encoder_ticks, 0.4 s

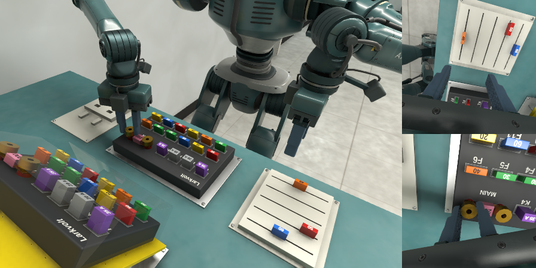R joints 91 29 -106 95 -91 75 43, 467 -104 871, 0 0 -100, -39 92 0, 25. L joints 64 64 -58 124 84 -102 145, 373 270 957, 1 0 -100, 100 -1 1, 60. Torso joints 384. Base. Camera 815 303 1265, -68 -39 -61, -54 84 7
3084,2373,845,3128,1017,2897,2539,25,2775,2779,1383,3454,3009,884,3701,60,384,0,0,2048

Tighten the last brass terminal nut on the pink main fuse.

3083,2372,847,3128,1016,2901,3121,0,2774,2780,1384,3455,3008,885,3701,60,384,0,0,2048
